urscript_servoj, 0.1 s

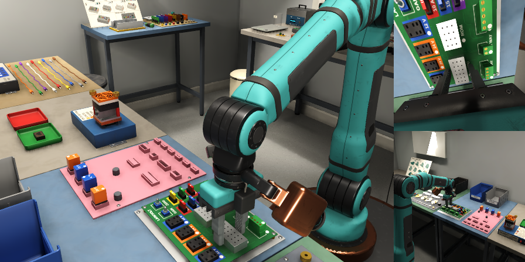R joints -27 2 108 0 69 -78, 598 271 31, 0 0 -100, -97 -26 0, 42. Camera 838 751 512, -30 -84 -45, -94 34 0
servoj([-0.4689, 0.0416, 1.8883, -0.0039, 1.2120, -1.3644])
rq_move(158)

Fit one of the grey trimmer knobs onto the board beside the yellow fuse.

servoj([-0.4696, 0.0393, 1.8830, -0.0037, 1.2197, -1.3638])
rq_move(146)
